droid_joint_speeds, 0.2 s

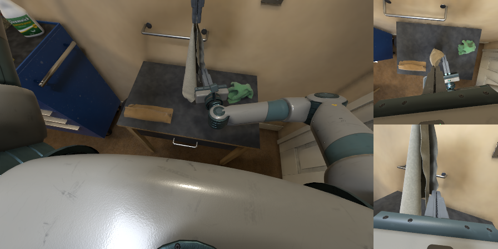R joints 59 26 -103 125 150 88 -86, 604 3 993, 95 27 -14, 27 -96 0, 2. L joints 122 20 -103 98 115 -85 85, 580 51 1229, 9 2 -100, 21 -98 0, 2. Torso joints 770. Base. Camera 116 9 1472, 41 6 -91, 15 -99 0

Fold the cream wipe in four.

[0.18, 0.30, -0.17, 0.09, -0.05, -0.55, 0.14, 0.98, -0.05, 0.05, 0.04, 0.01, -0.03, -0.03, -0.29, 0.98, 0.002, 0.000, 0.000, 0.00]
